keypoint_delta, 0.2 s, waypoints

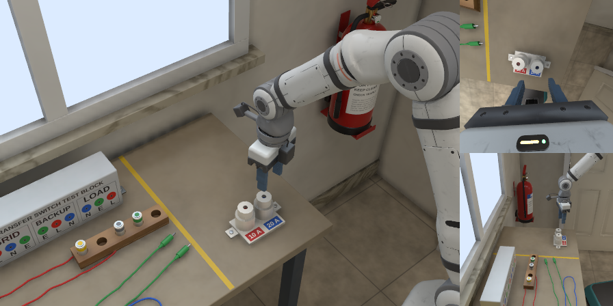R 90 899 818, 0 100 0, 60 0 80, 49. Camera 1047, 0 71 70, 100 0 0

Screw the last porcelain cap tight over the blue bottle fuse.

R527470467480500471523501528
